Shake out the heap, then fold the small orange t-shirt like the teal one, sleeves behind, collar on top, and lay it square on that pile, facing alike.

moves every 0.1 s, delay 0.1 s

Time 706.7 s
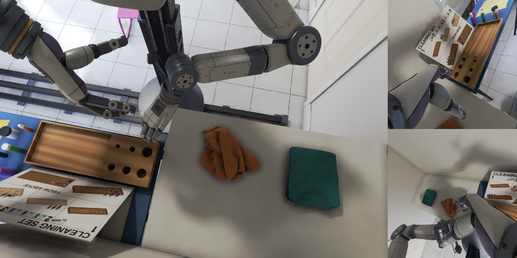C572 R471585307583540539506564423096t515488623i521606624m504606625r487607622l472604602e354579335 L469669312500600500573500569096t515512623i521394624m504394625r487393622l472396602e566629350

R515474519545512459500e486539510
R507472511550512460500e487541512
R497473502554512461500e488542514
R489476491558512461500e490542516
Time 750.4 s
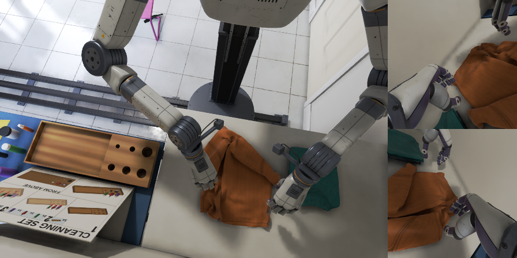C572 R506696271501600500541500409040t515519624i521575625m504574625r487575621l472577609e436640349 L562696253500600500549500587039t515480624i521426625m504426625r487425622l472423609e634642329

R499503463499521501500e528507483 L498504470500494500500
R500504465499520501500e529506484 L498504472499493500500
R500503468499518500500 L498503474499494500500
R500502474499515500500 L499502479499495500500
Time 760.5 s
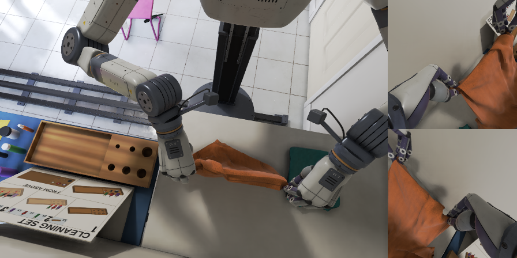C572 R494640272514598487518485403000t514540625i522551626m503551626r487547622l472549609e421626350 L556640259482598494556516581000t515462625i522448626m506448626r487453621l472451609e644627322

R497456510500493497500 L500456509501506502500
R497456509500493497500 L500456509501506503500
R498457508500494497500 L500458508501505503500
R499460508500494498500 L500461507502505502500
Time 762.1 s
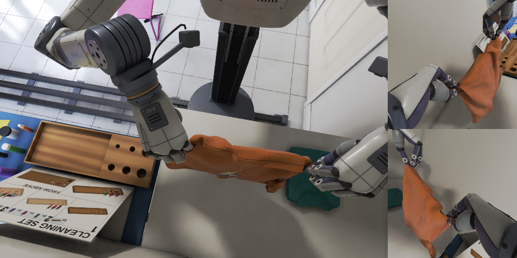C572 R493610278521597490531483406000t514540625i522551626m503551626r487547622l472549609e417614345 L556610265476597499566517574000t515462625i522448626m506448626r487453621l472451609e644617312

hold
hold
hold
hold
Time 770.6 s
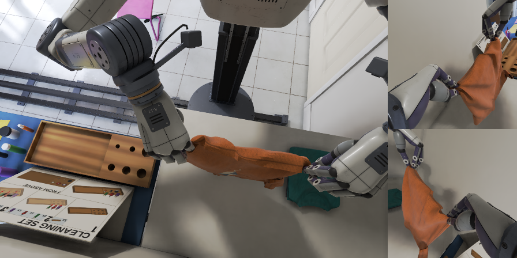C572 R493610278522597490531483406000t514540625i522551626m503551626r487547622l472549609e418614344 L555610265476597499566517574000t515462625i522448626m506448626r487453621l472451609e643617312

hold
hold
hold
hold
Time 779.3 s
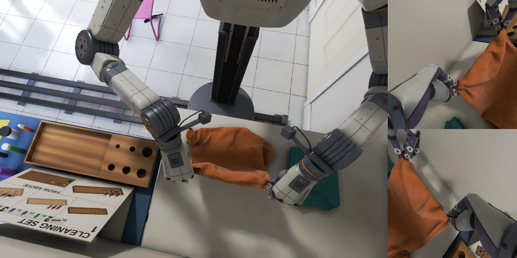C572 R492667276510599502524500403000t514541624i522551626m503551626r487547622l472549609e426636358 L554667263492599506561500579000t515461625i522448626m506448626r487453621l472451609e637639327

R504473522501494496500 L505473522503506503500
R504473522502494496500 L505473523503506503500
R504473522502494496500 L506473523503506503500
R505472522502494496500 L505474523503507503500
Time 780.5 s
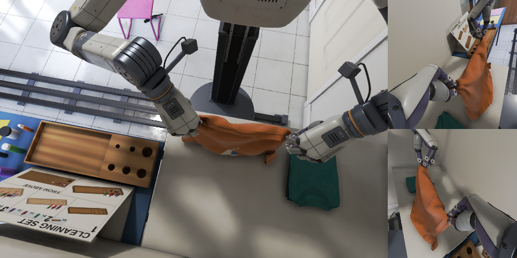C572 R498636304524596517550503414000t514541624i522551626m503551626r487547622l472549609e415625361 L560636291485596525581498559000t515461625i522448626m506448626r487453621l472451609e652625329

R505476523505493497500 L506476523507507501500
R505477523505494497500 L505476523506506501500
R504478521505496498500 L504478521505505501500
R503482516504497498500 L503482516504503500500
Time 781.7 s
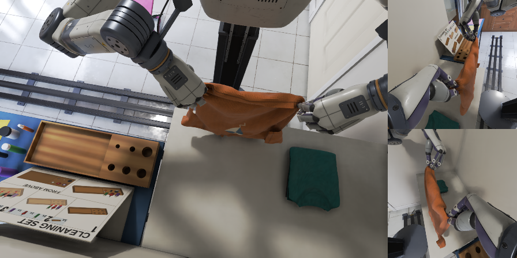C572 R501623316526592528559507420000t514541624i522551626m503551626r487547622l472549609e413620358 L563623303487592536586493550000t515461625i522448626m506448626r487453621l472451609e655619328

R500500500
hold
hold
hold
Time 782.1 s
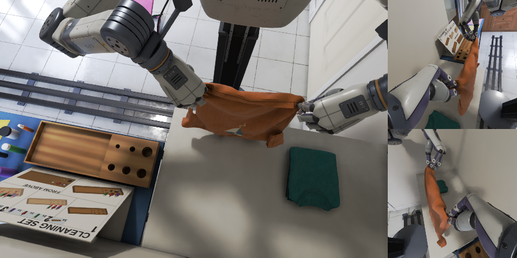C572 R501623316526592528559507420000t514541624i522551626m503551626r487547622l472549609e413620358 L563623303487592536586493550000t515461625i522448626m506448626r487453621l472451609e655619328

hold
hold
hold
hold
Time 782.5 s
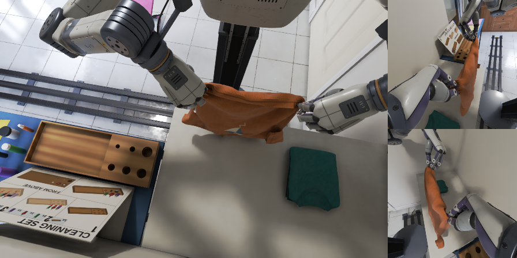C572 R501623316526592528559507420000t514541624i522551626m503551626r487547622l472549609e413620358 L563623303487592536586493550000t515461625i522448626m506448626r487453621l472451609e655619328

hold
hold
hold
hold
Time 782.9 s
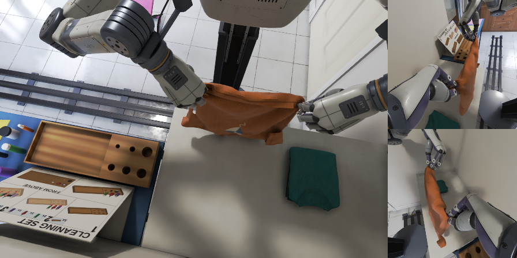C572 R501623316526592528559507420000t514541624i522551626m503551626r487547622l472549609e413620358 L563623303487592536586493550000t515461625i522448626m506448626r487453621l472451609e655619328

hold
hold
hold
hold
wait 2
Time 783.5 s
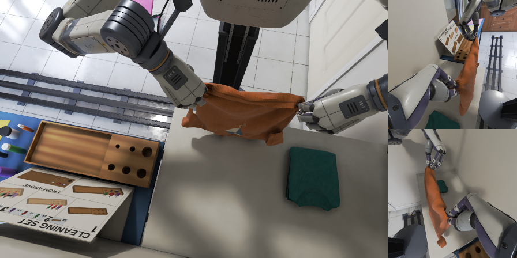C572 R501623316526592528559507420000t514541624i522551626m503551626r487547622l472549609e413620358 L563623303487592536586493550000t515461625i522448626m506448626r487453621l472451609e655619328

hold
hold
hold
hold
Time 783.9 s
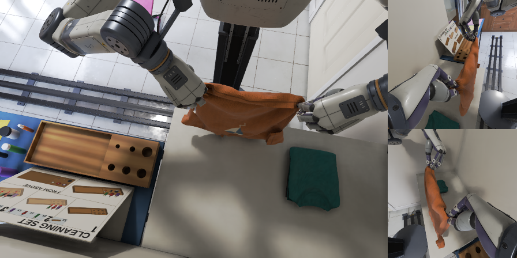C572 R501623316526592528559507420000t514541624i522551626m503551626r487547622l472549609e413620358 L563623303487592536586493550000t515461625i522448626m506448626r487453621l472451609e655619328

hold
hold
hold
hold
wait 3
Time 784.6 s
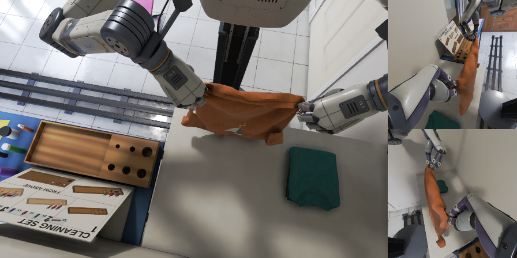C572 R501623316526592528559507420000t514541624i522551626m503551626r487547622l472549609e413620358 L563623303487592536586493550000t515461625i522448626m506448626r487453621l472451609e655619328

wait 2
R500500499499501500500 L500500499
R498502495 L498502494499499500500
R497504489498503500500 L497503488498497500500
R495506482497504501500 L495506481497496500500
R495509476496505501500 L494509476496495500500
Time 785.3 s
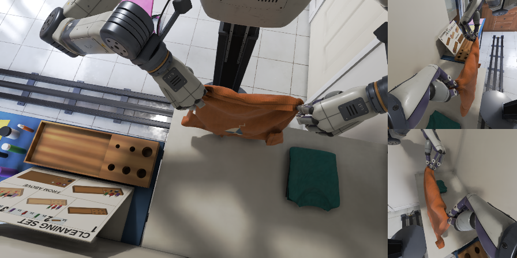C572 R500624313527593525557506418000t514541624i522551626m503551626r487547622l472549609e413621358 L562624300486593534585494552000t515461625i522448626m506448626r487453621l472451609e653620326

R494512473496506502500m502489494 L493512474495494500500
R494515472495507503500 L494514472494493499500
R494517473495508504500 L494516473493492498500
R494519474494508505500 L494518474492492498500
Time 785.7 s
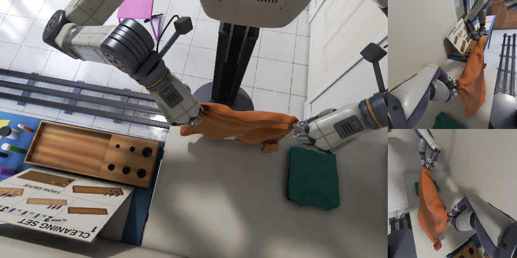C572 R498629303525595518550503413000t514541624i522550626m505552626r487547622l472549609e415623358 L559629290484595526581497559000t515461625i522448626m506448626r487453621l472451609e650623325

R494520475494508505500 L494520475493492498500
R494521475495508505500 L494521475494492497500
R495521475496508505500 L494521475494492497500
R495522474496508505500 L494522474494492497500
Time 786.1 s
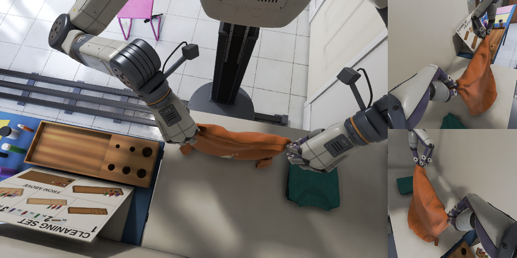C572 R495637292521597509540500408000t515541624i522550626m505552626r487547622l472549609e417626357 L557637279485598517574500568000t515461625i522448626m506448626r487453621l472451609e646627324

R496522474496508505500 L494523475495492497500
R496522475497508505500 L495522475495492497500
R496522476497507504500 L494522475495493497500
R495523476497507504500 L494523476496493497500
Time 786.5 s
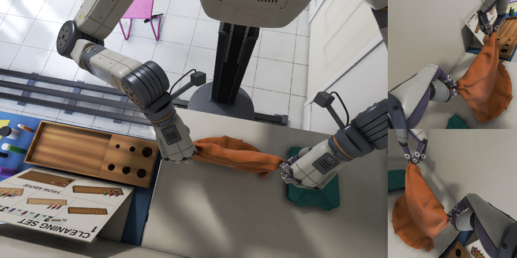C572 R494646282515599503530498405000t515541624i522551626m505552626r487547622l472549609e421629355 L555646269488599508566502575000t515461625i522448626m506448626r487453621l472451609e641631322

R495524476497507504500 L495523476496493497500
R495524476498507504500 L495523476496493498500
R496524476498507503500 L495524476496494498500
R496524476497507503500 L495524477496494499500
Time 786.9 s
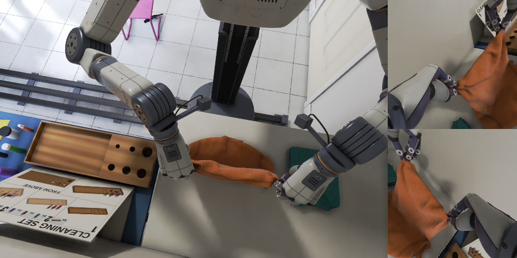C572 R491655272510600499522497402000t515541624i522551626m505552626r487547622l472549609e425633353 L553655259491600503559503581000t515461625i522448626m506448626r487453621l472451609e636635321

R496524477497507503500 L495524477496494499500
R495524478497506503500 L495524477496494499500
R495525477496506502500 L494525477496494499500
R495525477496506502500 L495525478496495499500
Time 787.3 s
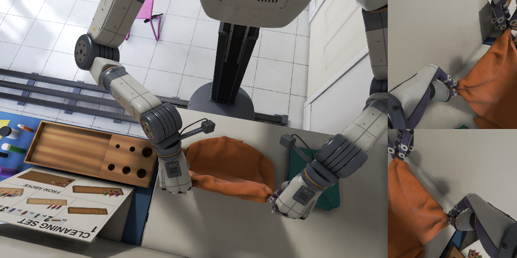C572 R490665263506600495513494401000t515541624i522551626m506552626r487547622l472549609e430636351 L551665250492600497553506585000t514461625i522448626m506448626r487453621l472451609e630639321

R495525478496507502500e512506495 L495525478496495499500
R496525478496506502500 L496525478495495499500
R496524480496506502500 L496524480495495500500
R497522482497505502500 L496523482496496500500
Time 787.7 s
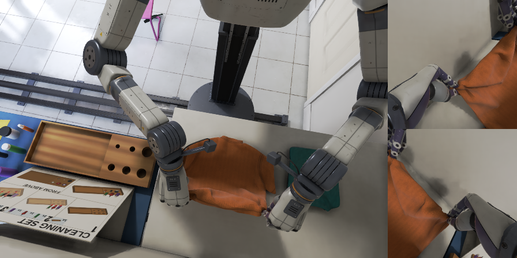C572 R488675254503599490505489401000t515541624i522551626m506552626r487547622l472549609e435639349 L549675241494599491547510588000t514461625i522448626m506448626r487453621l472451609e624642321

R497518485497504502500 L496518485497497500500
R498514489497503501500 L497513489498498500500
R498508494 L499507494
hold
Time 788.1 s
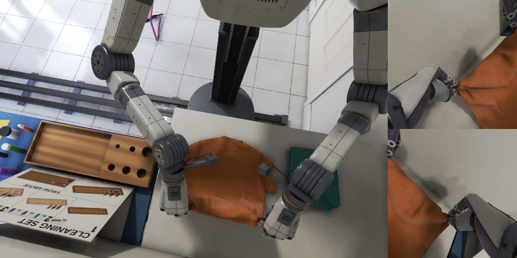C572 R486682248500599486500486401000t515541624i522551626m506552626r487547622l472549609e439641348 L548681235494599488544513589000t514461625i522448626m506448626r487453621l472451609e620644320

L500500500499500500500
hold
hold
R500500500
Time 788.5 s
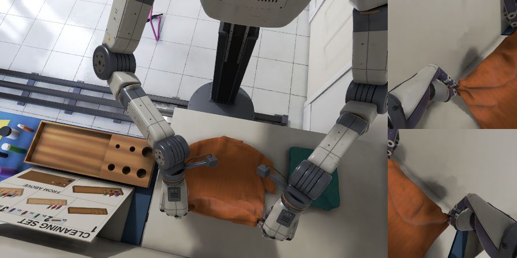C572 R486682248500599486500486401000t515541624i522551626m506552626r487547622l472549609e439641348 L548682235494599487544514589000t514461625i522448626m506448626r487453621l472451609e620644320

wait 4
R500505496500501500500 L500505496500499501500
R499511491499502500500 L500511491499498501500
R499518485498503500500 L499518485498498501500
R499522482498503500500 L498522482498498501500
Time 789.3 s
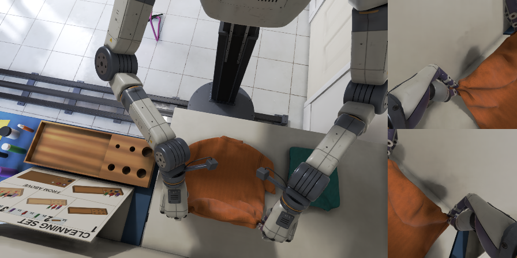C572 R486686245500599485498485401000t515541624i522551626m506552626r487547622l472549609e442642347 L547685232493599486542516590000t514461625i522448626m506448626r487453621l472451609e618645320

R499526480498503500500 L498527480498498501500
R498529479497504500500 L498529479497498501500
R498530479497504500500 L498530479497498501500
R498531479497503501500 L498530479497498501500
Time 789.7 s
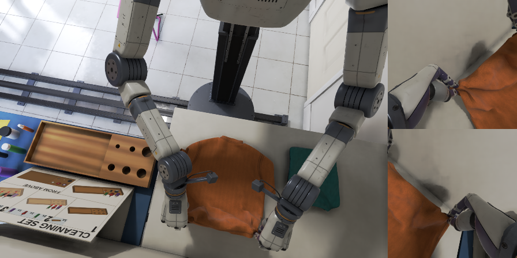C572 R486697237499598482493482402000t515541624i522551626m506552626r487547622l472549609e450644343 L547696224492598483539519590000t514461625i522448626m506448626r487453621l472451609e611646318

R498531480497503501500 L498531480497498501500
R498532481497503501500 L498531480497498501500
R498530482497503500500 L498530482497498501500
R498527484497503500500 L499528484497499501500
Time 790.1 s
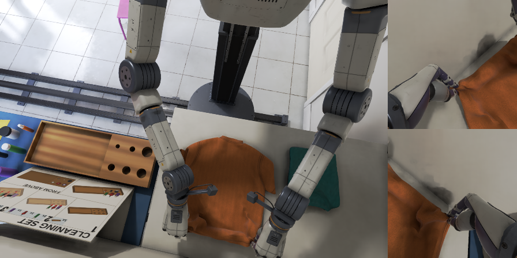C572 R485709229498598479490479403000t515541624i522551626m506552626r487547622l472549609e460643338 L546709216491597479537522590000t514461625i522448626m506448626r487453621l472451609e601646315

R498522488497502500500 L499523488498499501500
R499518491 L500517491
R499510495 L499509495
R500503498 L500503498499500500500
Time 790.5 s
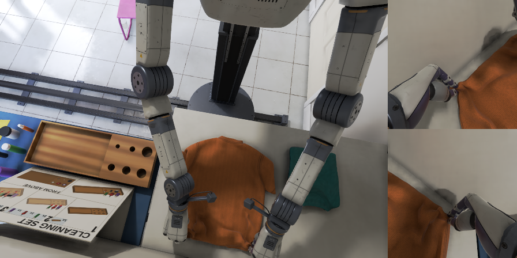C572 R484716225498597476488476404000t515541624i522551626m506552626r487547622l472549609e468641333 L545716212491597478536524590000t514461625i522448626m506448626r487453621l472451609e594643311

hold
hold
hold
Rt504532483i497481491m499491494r500502500l499502500 Lt505465482i497520491m499509494r500497501l500498500
Rt502512494i499500499m499504498r500508500l498510501 Lt503486493i498501499m498497498r500492501l498490501
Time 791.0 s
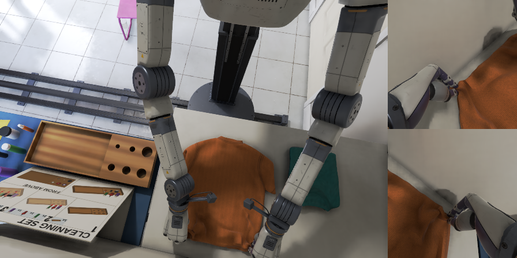C572 R484716225497597476488476404000t515541624i522551626m505552626r487547622l472549609e469641333 L545716212491597477536525590000t514461625i522448626m506448626r487453621l472451609e594643311

Rt500486500i499518501m499517499r498526502l499522501 Lt501511499i499483501m498483499r498477501l499478501
Rt500477501i499517500m500521500r499524500l500523500 Lt502521500i500484499m499479500r499476500l500478500
Rt501473501i499521498m500519500r501517500 Lt501526501i500479498m500481500r501482500
Rt500485500i500512498m500509500r502507499l501508499 Lt500515501i500488499m500491500r502491499l501492499
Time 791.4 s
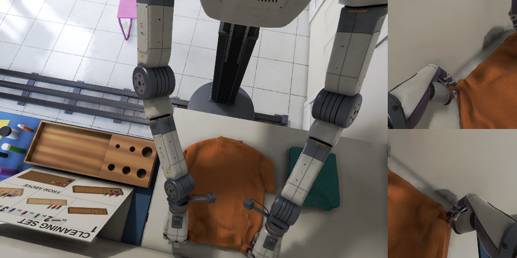C572 R484716225497597476488476404026t515527625i521566626m504570625r486571622l471571610e469641333 L545716212491597477536525590025t515472624i521434626m504430626r486431622l471429610e594643311

Rt500496499i500506499l501504499 Lt500504500i500494500m500498500l501495499
Rt500501500m500499500l501503500
Li500501500
hold
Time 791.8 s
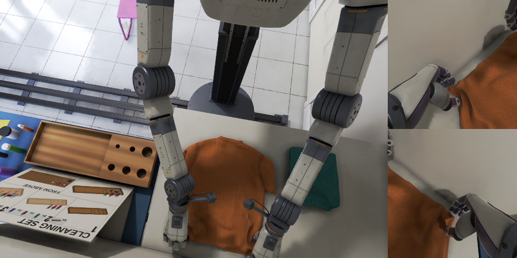C572 R484716225497597476488476404040t515519624i521575625m504574625r488575622l472577609e469641333 L545716212491597477536525590040t515481625i521425626m504426626r488425621l472423609e594643311

hold
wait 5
R500491500 L500491501
R500482501500499500500 L501482501501501500500
R499472504501497500500e471500508 L503471504502502499500
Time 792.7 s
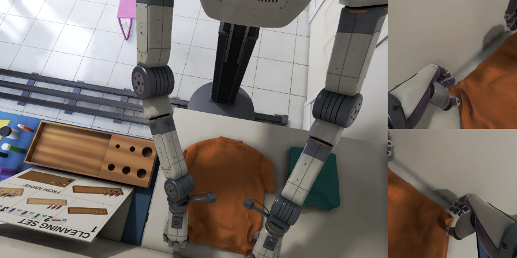C572 R484713225497597476489476404040t515519624i521575625m504574625r488575622l472577609e466642334 L545713212491597477536524590040t515481625i521425626m504426626r488425621l472423609e597644312

R499468509502494500500 L505467507502504499500
R497466515503492500500 L507466514503506499500
R497469523503489500500 L511469520504509498500
R496472532504487500500 L515472528505511498500
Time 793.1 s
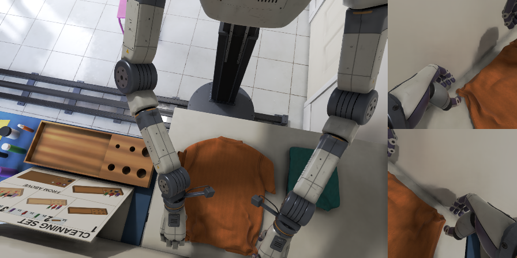C572 R483700231499598479498479402040t515519624i521575625m504574625r488575622l472577609e451641339 L548700217491598482543520588040t515481625i521425626m504426626r488425621l472423609e609643314

R495474539506485500500 L518475534505513498500
R495478545507484500500 L520478540505515497500
R495482548506484501500 L521482543505516497500e548482511
R496487549506484501500 L520487543505515497500e544481512
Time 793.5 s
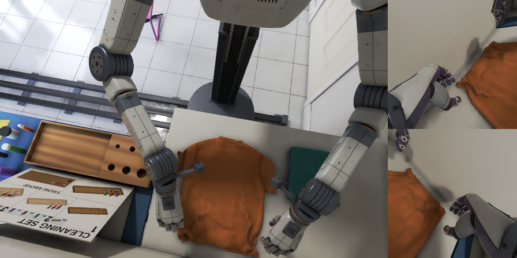C572 R482691247502599486518486403040t515519624i521575625m504574625r488575622l472577609e434638348 L556691232492599489560514579040t515481625i521425626m504426626r488425621l472423609e628638318

R496491547505485501500 L519492542504513497500
R498494545505486501500e469483521 L517495541504512498500
R498496544505487501500 L517496540504512498500
R499496543504488501500 L516497540504512498500
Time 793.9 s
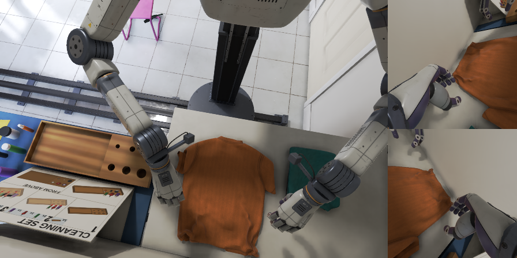C572 R481688266502600492537492407040t515519624i521575625m504574625r488575622l472577609e421631357 L563688248495600495573508568040t515481625i521425626m504426626r488425621l472423609e642632324

R499497544504488501500 L516497541503511497500
R500498546504488501500 L516498543502511497500
R500498546503488501500 L515498543502510498500
R501499544503489501500 L514498541502510498500
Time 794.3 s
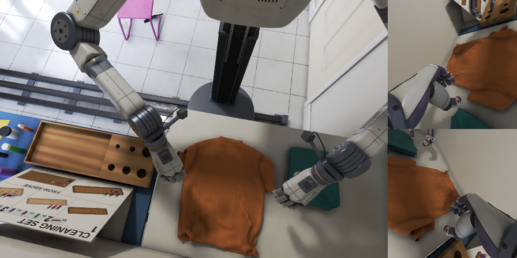C572 R481687284501600497552497414040t515519624i521575625m504574625r488575622l472577609e413626367 L569687265498600498582503557040t515481625i521425626m504426626r488425621l472423609e652625331

R501499540502490501500 L512499538502509498500
R501500534502492501500 L510500532502507498500
R501500525502495501500 L508500524502505499500
R501500514 L505500513
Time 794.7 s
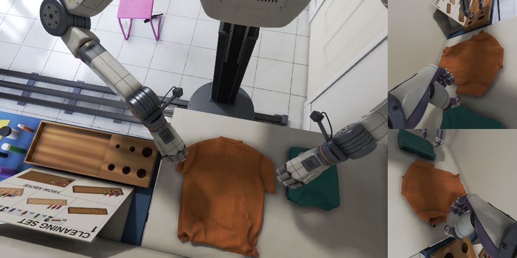C572 R481687298500600499561500421040t515519624i521575625m504574625r488575622l472577609e409623374 L573686278500600500588500548040t515481625i521425626m504426626r488425621l472423609e659619336

R500500505501499500500
R500501500
hold
hold
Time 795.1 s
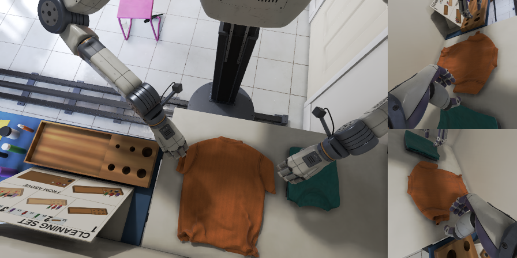C572 R481687299500600500562500421040t515519624i521575625m504574625r488575622l472577609e408622374 L574687279500600501588500548040t515481625i521425626m504426626r488425621l472423609e660618336

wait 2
R500499499
Re498499498 Le501501499
Re497502499 Le502503499
Re497505500 L500499500e502505499
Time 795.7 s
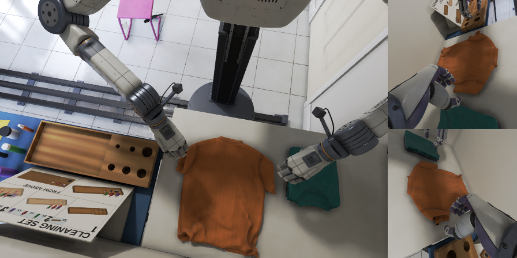C572 R481687299500600500561500421040t515519624i521575625m504574625r488575622l472577609e408622374 L574687279500600500588500548040t515481625i521425626m504426626r488425621l472423609e660619336

Re497507500 Le503507499
R500499500e496508499 Le503508499
Re496510499 Le504509499
R500499500e496511500 Le504510499
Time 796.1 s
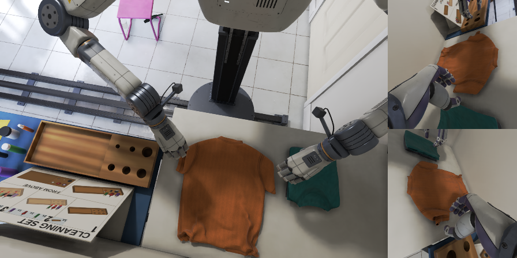C572 R481687299500600500561500421040t515519624i521575625m504574625r488575622l472577609e407626373 L574687279500600500588500548040t515481625i521425626m504426626r488425621l472423609e661622336

Re496512499 Le504511499
Re496513499 Le504512499
Re496513499 Le504512498
Re496513498 Le503513498
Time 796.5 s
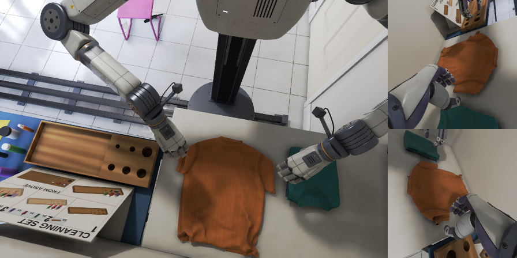C572 R481687299500600500561500421040t515519624i521575625m504574625r488575622l472577609e405631373 L574686279500600500588500548040t515481625i521425626m504426626r488425621l472423609e663626335

Re496514498 Le503513498
Re497514498 Le503514498
Re497514498 Le503514498
R500500500e497514498 Le502514498
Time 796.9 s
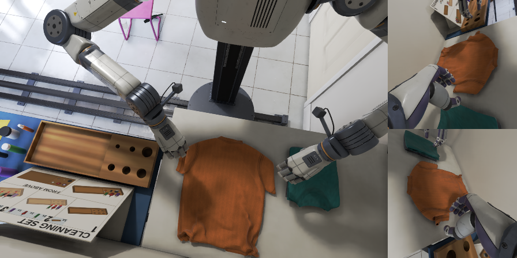C572 R481687299500600500561500421040t515519624i521575625m504574625r488575622l472577609e404636372 L574686279500600500588500548040t515481625i521425626m504426626r488425621l472423609e664631334

Re497514498 Le502514498
Re497514497 L500500500e502514498
Re497515497 Le502515498
Re498515497 Le501516498
